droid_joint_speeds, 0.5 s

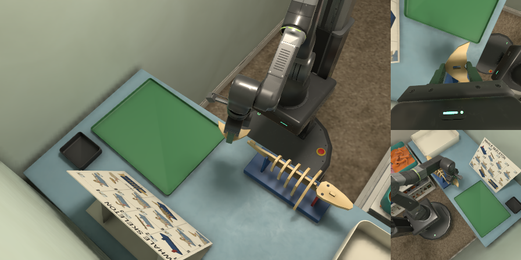R joints -14 15 97 -7 65 -96, 465 10 188, 8 -10 -99, -92 -39 -3, 51. Torso joints 355. Base. Camera 951 363 1185, -36 -39 -85, -65 75 -7

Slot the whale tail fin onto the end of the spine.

[-0.15, -0.09, 0.10, -0.06, -0.05, -0.55, 0.65, 0.000, 0.000, 0.000, 0.000]
